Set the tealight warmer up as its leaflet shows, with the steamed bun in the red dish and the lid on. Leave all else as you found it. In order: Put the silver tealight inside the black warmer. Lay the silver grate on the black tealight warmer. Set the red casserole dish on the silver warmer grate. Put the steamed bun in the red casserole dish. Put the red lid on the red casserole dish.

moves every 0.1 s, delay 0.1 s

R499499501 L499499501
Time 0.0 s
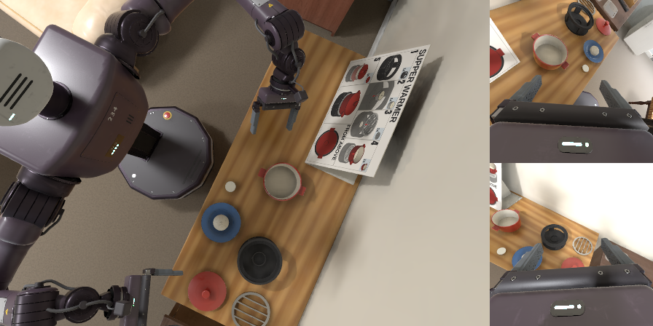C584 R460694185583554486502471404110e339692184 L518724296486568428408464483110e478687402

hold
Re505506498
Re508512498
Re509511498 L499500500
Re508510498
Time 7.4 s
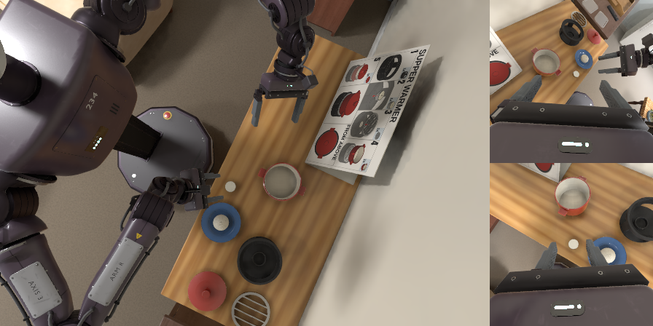C584 R480734255558581508514500401054e413659179 L519700297486568428408464483110e478662402

R499548500500505497500e502522506
R499537500500504497500e504517507
R499524499500503497500e505509505
R499512499
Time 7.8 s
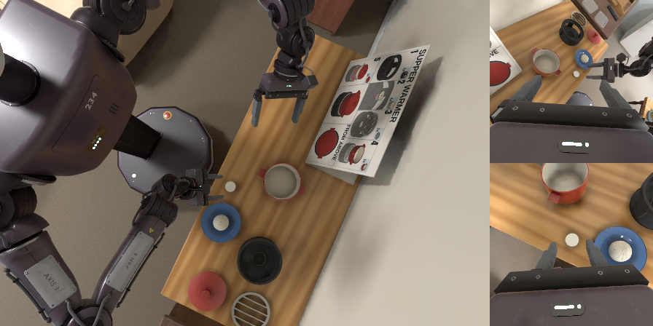C584 R479755255562578503506499400054e414668181 L519700297486568428408464483110e478661402

L498498499
hold
hold
R506505501501500500500
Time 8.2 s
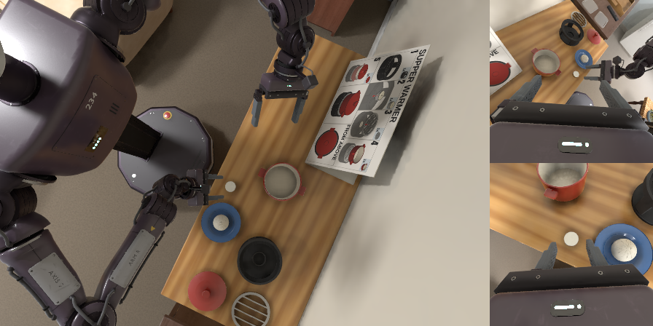C584 R479758255563577503505499400054e415669182 L519699297486568428408464483110e478662402

R512511501
R516516501
R516520501
R510520501
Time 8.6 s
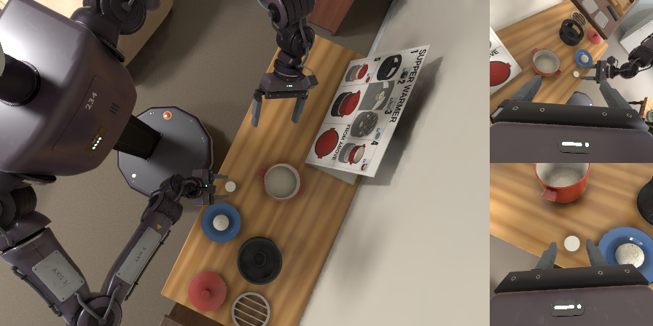C584 R484763255563578503505500400054e418671185 L519699297486568428408464483110e478662402

R504518500 L498499500
R500512499
R498507500
hold
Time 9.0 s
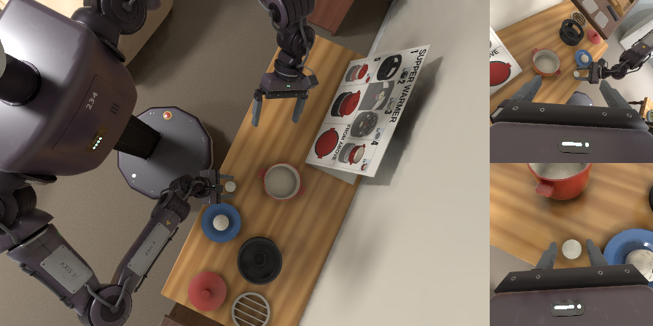C584 R488771255563578503505500400054e421675188 L519699297486568428408464483110e478662402

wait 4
R499499499
hold
R499500499
hold
hold
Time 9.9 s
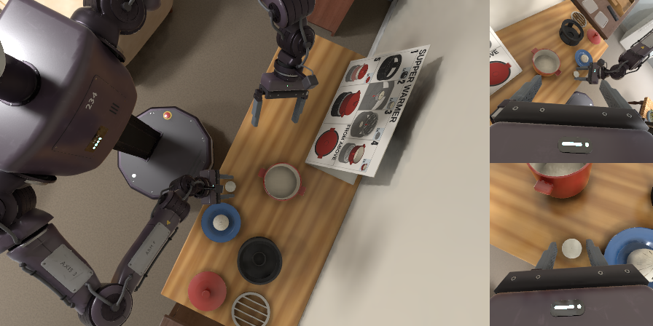C584 R488771255563578503505500400054e421675188 L519699297486568428408464483110e478662402

R499499500500500500478
hold
hold
hold
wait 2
